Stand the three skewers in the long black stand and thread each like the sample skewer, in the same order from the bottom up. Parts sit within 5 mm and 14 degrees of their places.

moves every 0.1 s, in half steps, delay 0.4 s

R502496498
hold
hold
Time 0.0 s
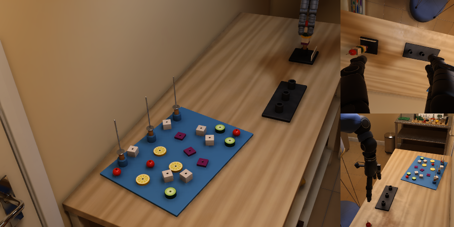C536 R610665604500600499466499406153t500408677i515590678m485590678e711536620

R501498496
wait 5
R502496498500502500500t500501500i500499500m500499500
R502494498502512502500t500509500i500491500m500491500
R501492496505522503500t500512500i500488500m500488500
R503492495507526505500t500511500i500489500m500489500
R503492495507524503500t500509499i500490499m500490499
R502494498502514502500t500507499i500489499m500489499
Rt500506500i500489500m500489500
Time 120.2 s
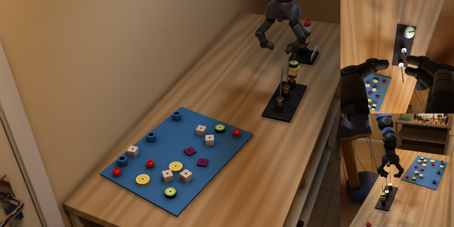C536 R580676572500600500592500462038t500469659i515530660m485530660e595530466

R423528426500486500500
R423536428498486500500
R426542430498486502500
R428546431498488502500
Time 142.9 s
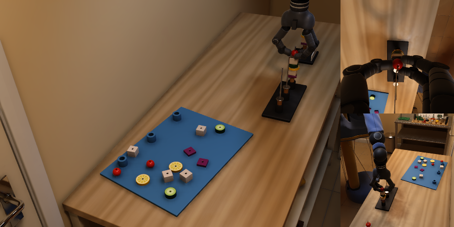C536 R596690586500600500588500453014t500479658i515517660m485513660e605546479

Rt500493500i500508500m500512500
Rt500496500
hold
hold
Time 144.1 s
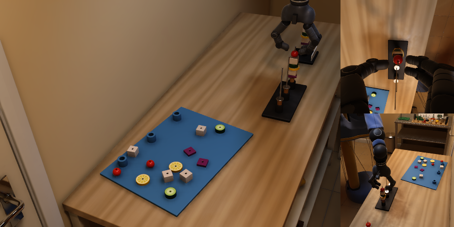C536 R595683586500600500589500453037t500469659i515529661m485529660e605542476

R427498415
R427496415498496500500
R426500413
R426506413498496500500
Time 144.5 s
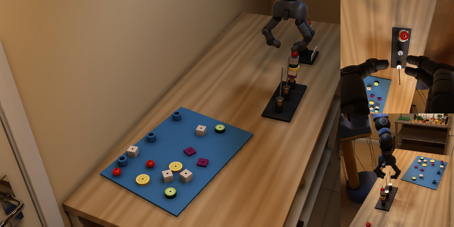C536 R583676572500600501589500455038t500469659i515529661m485529660e600530466

R429512417
R430520419500496500500e463496489
R430526419
R432532418498496500500
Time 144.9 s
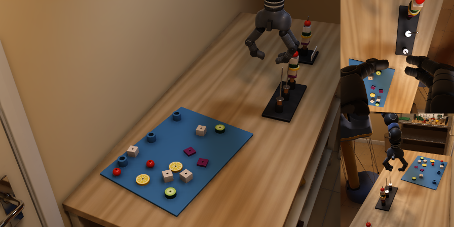C536 R569676557500600500590500457038t500469659i515529661m485529660e594522458

R432536420
R432536420498496500500
R432536420e495522524
R432534418500498500500e526534544
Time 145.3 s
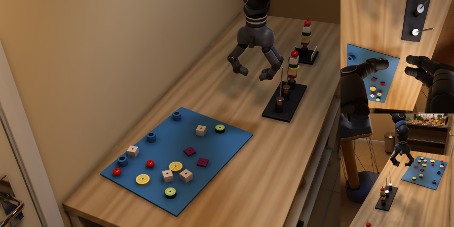C536 R551681537501600501591499459038t500469659i515529661m485529660e587519453

R432534420500496500500e532544555
R432534420e511546551
R432534420500496500500
R432536420
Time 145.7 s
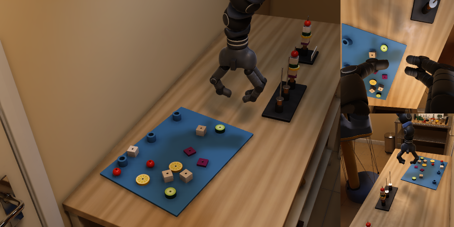C536 R536689520501600500592499461038t500469659i515529661m485529660e583520453

R437538427
R448540439498498502500
R464540457498498502500
R477538470
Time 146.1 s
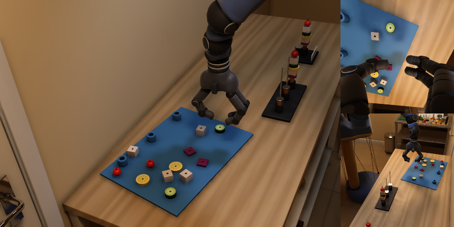C536 R521697504502600500593498464038t500469659i515530661m485529660e585527461

R488532482
R496524491
R501512496
hold
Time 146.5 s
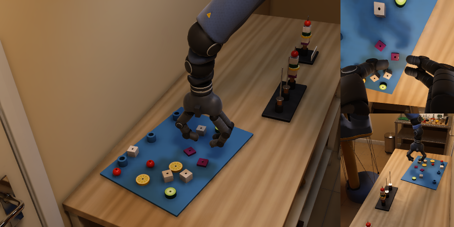C536 R509706491502600500594498465038t500469659i515530661m485529660e577533465

hold
hold
R502518500
R502540500500498502500e478538521
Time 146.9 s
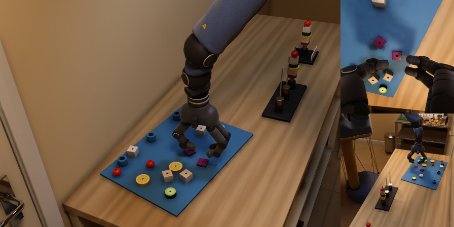C536 R507712489501600499594498465038t500469659i515530661m485529660e574537467

R502552502
R502548500
R503538497
R503524495
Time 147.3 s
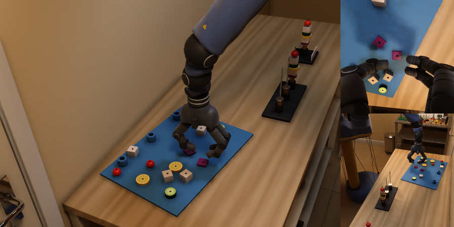C536 R507714489501600499594499465038t500469659i515530661m485529660e573539468

R502510498
hold
hold
R502500498t500507500i500495500m500495500
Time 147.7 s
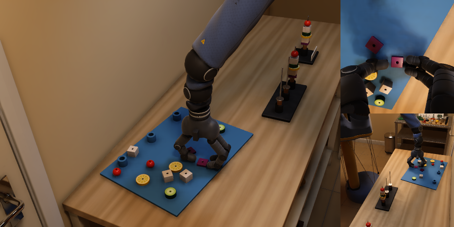C536 R508725489501600499594499466038t500469659i515530661m485529660e570546472

hold
hold
R503498497i500495500m500495500
Rt500497500i500500501
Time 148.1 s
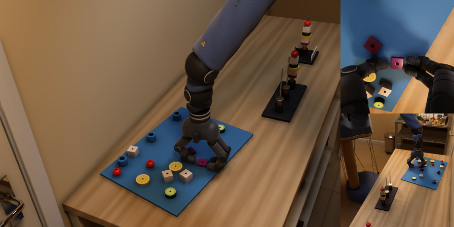C536 R508725489501600500594499466038t500469658i515529660m485529660e569547473

Rm500501500
Rt500500499i500500499m500500499
Rm500501500
Rt500503500i500498500m500498500
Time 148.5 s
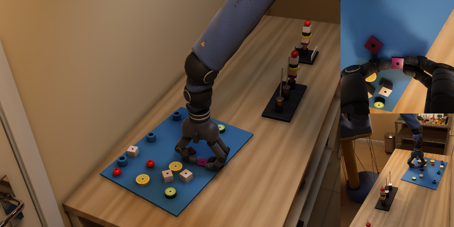C536 R507726489500600500594499466028t500475658i515525660m485525660e570547473

Ri500498500
hold
Ri500498500m500498500
hold
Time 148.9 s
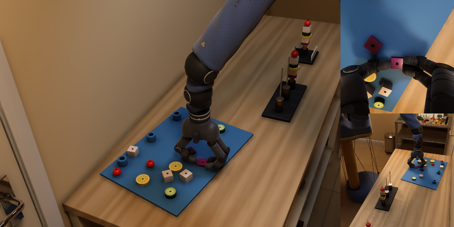C536 R507726489500600500594499466028t500474658i515524659m485524659e570547473

hold
R502496500
R502492500
R502488500
R503482497
R503476497t500503499i500498499m500498499
R502470498
R500462498
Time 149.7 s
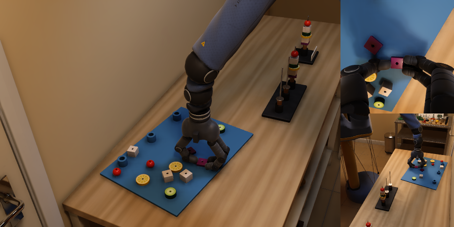C536 R507725489500600500594499466026t500474658i515523660m485523660e570547473

R502456500
R509448506e510472481
R520440518
R543442538500502500500
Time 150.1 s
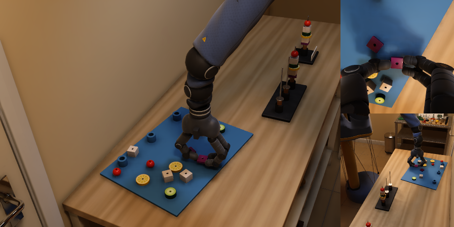C536 R508721489500600500594500466026t500475659i515523660m485523660e571544471

R561450556500504500500
R572456569
R572456570500504498500
R572456569500504498500e535482492
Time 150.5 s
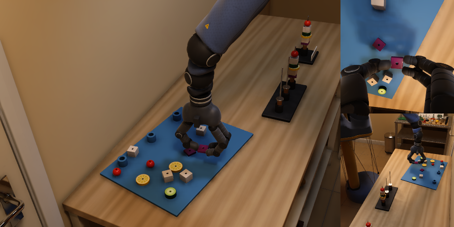C536 R509711491500600500594500466026t500475659i515523660m485523660e576536466

R571456567500504500500e531484493
R572456569502504500500e531488493
R574456570502504500500e530492498
R574456568500504500500
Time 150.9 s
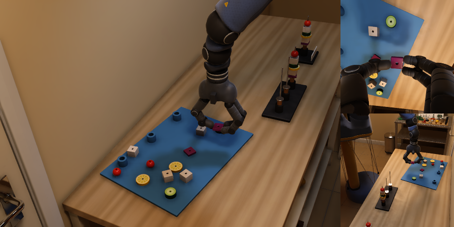C536 R523702505500600499593500463026t500475659i515523660m485523660e587530464

R570454569500504500500
R572458569502504498500
R572456569502504498500
R572456569502504500500
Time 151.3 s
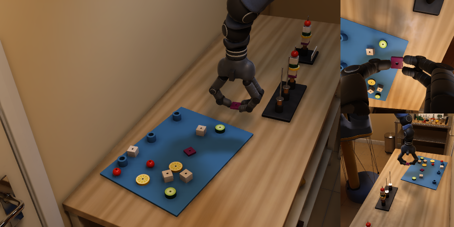C536 R538693520500600500592500461026t500475659i515523660m485523660e595525461

R574456568500504500500
R574462568500504500500
R572470569502504500500
R567478563502504500500
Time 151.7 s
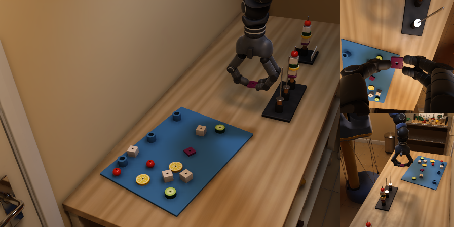C536 R553684535500600500591499458026t500475659i515523660m485523660e602522460

R562484560
R561492556
R559496557502502500500
R554500552
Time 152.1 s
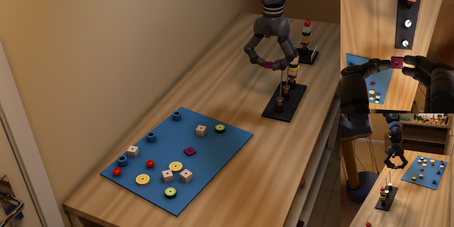C536 R568677550500600499590500456026t500475659i515523660m485523660e608523460

R546502543
R530510524
R514514509
hold
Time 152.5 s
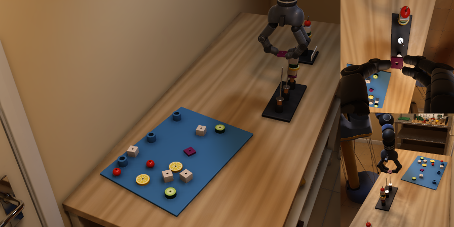C536 R581675563500600500589500454026t500475659i515523660m485523660e611527464

R502500498
hold
R502498498500502500500
hold
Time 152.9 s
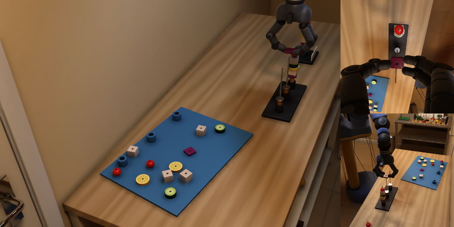C536 R587677569500600500589500454026t500475659i515523660m485523660e612530468

hold
hold
hold
hold
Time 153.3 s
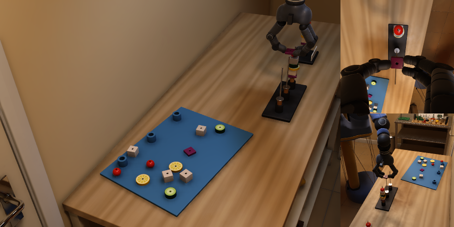C536 R588678569500600500589500453026t500475659i515523660m485523660e612531468

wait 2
R497500497
R496504493
R496508493
R499508494
R501506496
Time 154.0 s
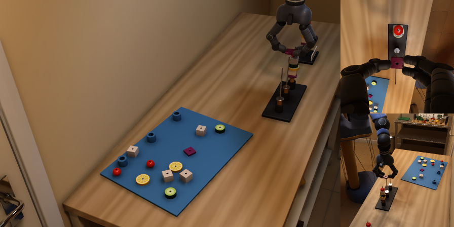C536 R587678569500600500588500453026t500475659i515523660m485523660e612531468

R501506496
R501506494
R499508494
R502514498
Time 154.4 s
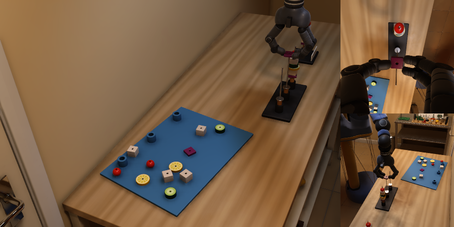C536 R587680568500600500588500453026t500475659i515523660m485523660e612531468

R502524502
R502540502
R502556500
R502572498
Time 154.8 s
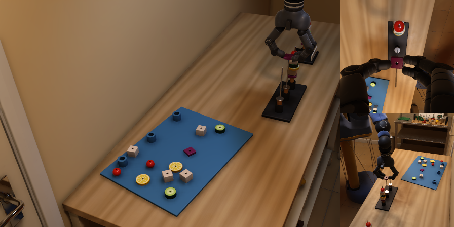C536 R586682568500600500588500453026t500475659i515523660m485523660e612532469

R500576498
R499566496
R502548498
R503522497
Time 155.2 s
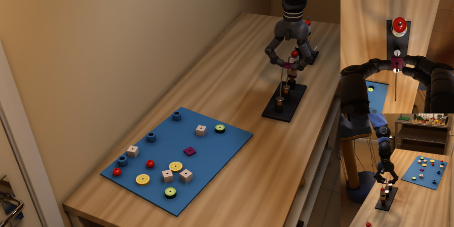C536 R587693568500600500588500453026t500475659i515523660m485523660e612537473

hold
R502496498
hold
hold
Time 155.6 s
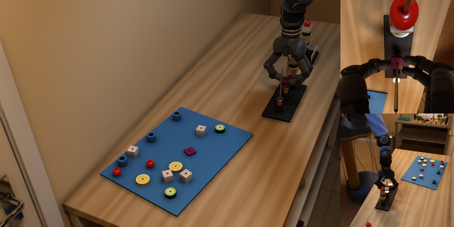C536 R587706568500600500588500453026t500475659i515523660m485523660e611545479

hold
R502498498t500501499i500499500m500499500
R502500498t500501500i500499500m500499500
Rt500498500i500502500m500502500
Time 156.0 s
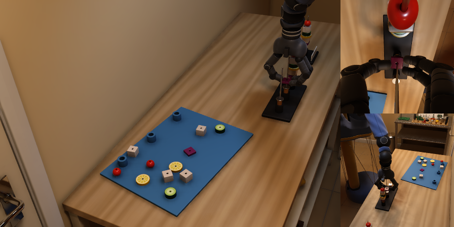C536 R587706568500600500588500453026t500475659i515523660m485523660e611546479

Rt500497500i500503500m500503500
Rt500496500i500505500m500505500
Rt500496500i500505500m500505500
Rm500504500
hold
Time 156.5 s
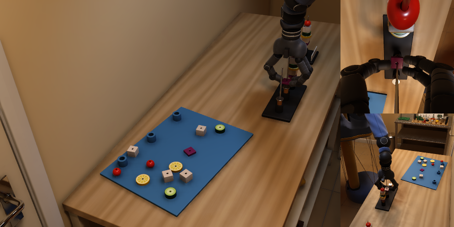C536 R587707568500600500588500453027t500474659i515523660m485523660e611546479

R502494498
R502480498
R502458498
R502430498
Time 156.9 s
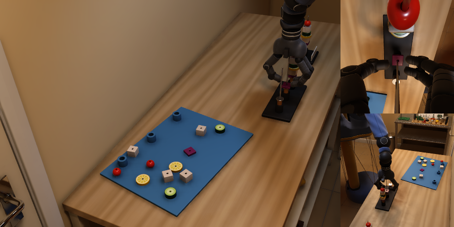C536 R587707568500600500588500453035t500470659i515528660m485528660e611546479

R501406496
R499392496
R490394492
R461422480500498500500
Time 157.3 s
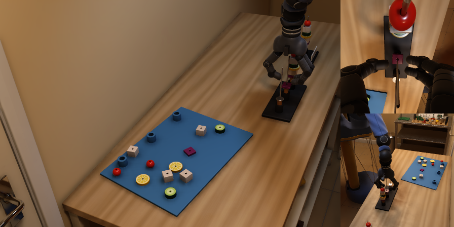C536 R587703568500600500588500453038t500469659i515529660m485529660e611544478

R429454466500496500500
R409486456498494500500
R404504451498494500500
R406516451500494500500
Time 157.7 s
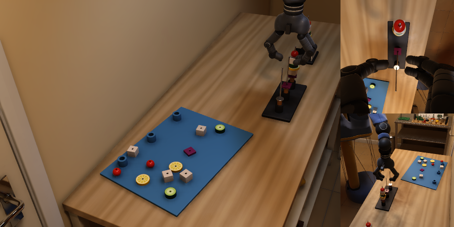C536 R586683568500600501588500453038t500469659i515529660m485529660e611532469

R406516451500494500500
R408516450500494500500
R408518450500496502500
R408518450498494502500
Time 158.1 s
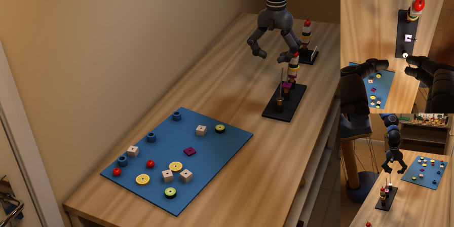C536 R571678561500600500590500456038t500469659i515529660m485529660e605528465

R408518450498494502500
R406518453500494500500
R406518451500496502500
R408518450500496502500
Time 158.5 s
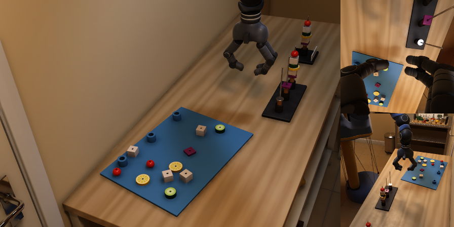C536 R548683550501600501592500460038t500469659i515529660m485529660e596528464

R410518450500494502500
R408516452500494502500
R406516451498494500500
R408518450498494500500
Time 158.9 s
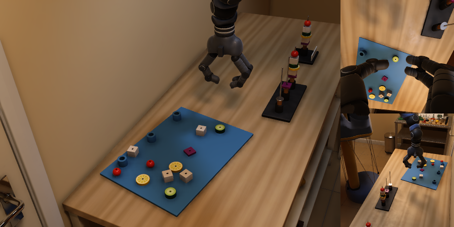C536 R528687540501600500593500464038t500469659i515529660m485529660e587531465

R408518450500494502500
R408518452500496502500
R408516452500496502500e430536497
R408518450500494502500
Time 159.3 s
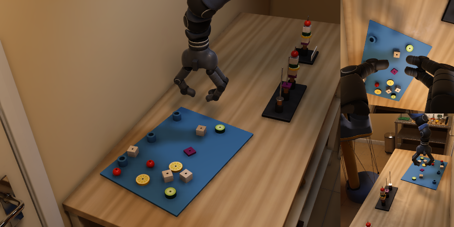C536 R507692530501600500595499467038t500469659i515529660m485529660e575534465

R406516451500494502500
R408518450500494502500
R410520454
R421524457498496502500
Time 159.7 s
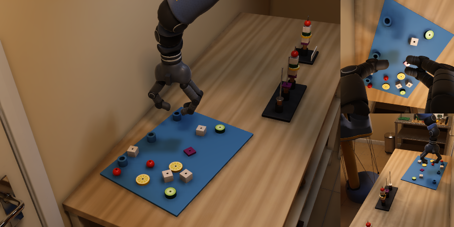C536 R487696520501600500596499471038t500469659i515529660m485529660e562539464

R435530465
R456534475
R470534482
R485530489
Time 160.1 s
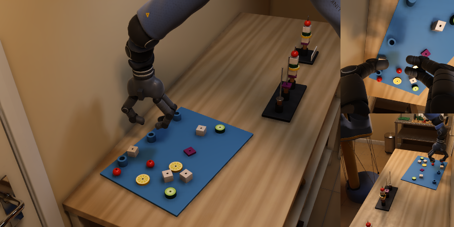C536 R467701510501600500597499475038t500469659i515529660m485529660e548545461

R495522495
R502512498
hold
hold
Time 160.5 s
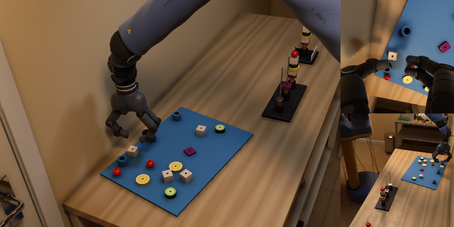C536 R456709504501600500597499476038t500469659i515529660m485529660e539552460

hold
hold
R498512502500498500500
R495530505500496502500
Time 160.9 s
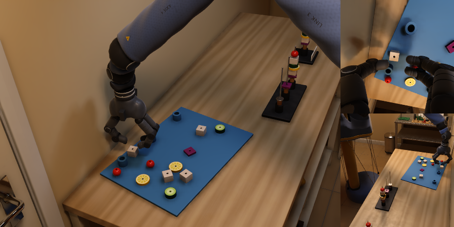C536 R455713504500600500597500476038t500469659i515529660m485529660e537555460

R497542505
R498540502
R502530500
R502518500
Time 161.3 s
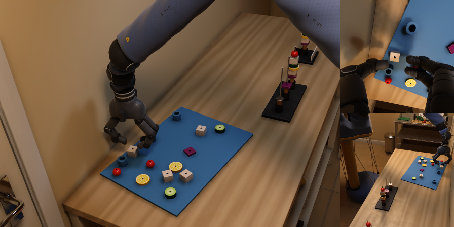C536 R454715504500600500597500477038t500469659i515529660m485529660e537556460

R503508497
hold
hold
hold
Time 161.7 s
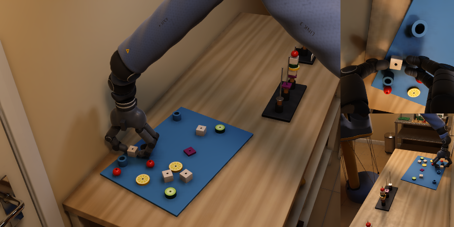C536 R454723505500600500597500477038t500469659i515529660m485529660e534562462

hold
Rt500507500i500496500m500496500
Ri500495500m500495500
Ri500495500m500495500
Rt500503500i500495500m500495500
Rt500497500i500499500m500495500
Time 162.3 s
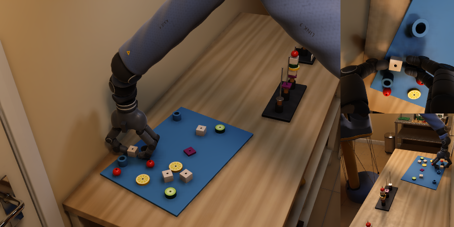C536 R454724505499600500597501477038t500469659i515529660m485529660e534563463

Ri500501500m500495500
Rt500499500i500499500m500500499
Rt500503499i500497499m500500499
Rm500500499
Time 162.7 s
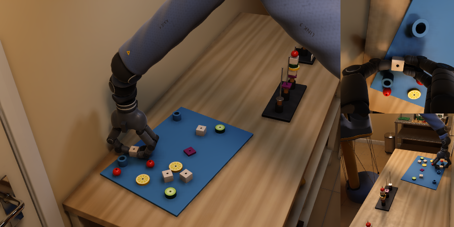C536 R454724505499600500597501477026t500476659i515525660m485524660e534563463

Rt500504498i500497499m500498499
Rt500503499i500497499m500497499
hold
hold
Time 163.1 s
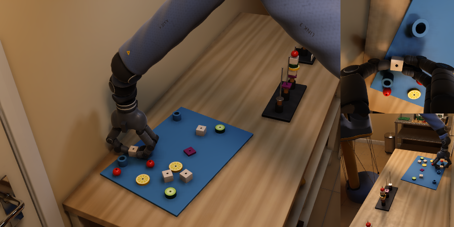C536 R454724505499600500597501477027t500474659i515524660m485522660e534563463

R502492500i500497499
R502486500
R502480498
R503474497
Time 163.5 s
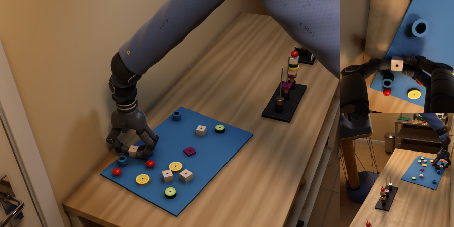C536 R454724505499600500597501477024t500475658i515522660m485521659e534563463

R503464497
R504456499
R513446505
R531442512
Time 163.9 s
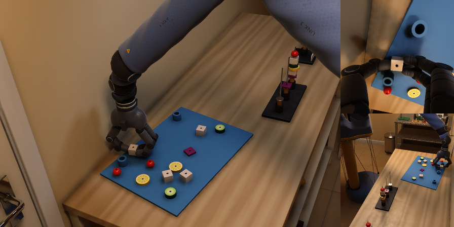C536 R454722505499600500597501477024t500475658i515522660m485521659e534562462

R558448524500502498500e536470505
R586460539502504498500e548474514
R597466545500506500500e558478520
R600468546500506500500e562480522
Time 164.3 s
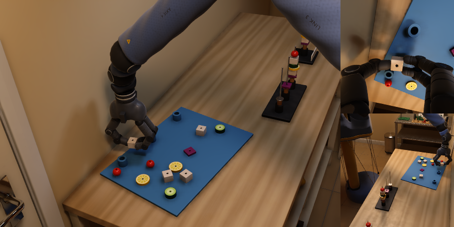C536 R455714506499600500597501477024t500475658i515522660m485521659e538556461

R599468544500506498500
R599468544500506498500
R597468545500506498500
R599468544502506498500
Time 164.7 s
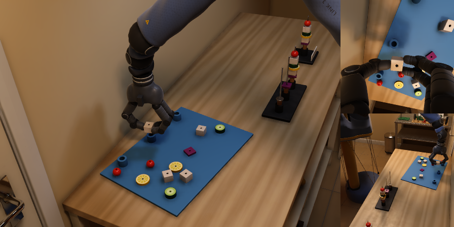C536 R470706513499600500597501475024t500475658i515522660m485521659e550548464

R599466544502506498500
R599466544
R597466545500506498500e542486503
R598468547500506498500e539488502
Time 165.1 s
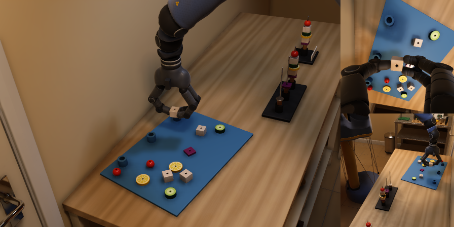C536 R491700523499600500596501471024t500475658i515522660m485521659e565541467

R598468547500506498500e542490503
R599468544500506500500e542492505
R599466544502506500500e540492504
R599468544502506498500
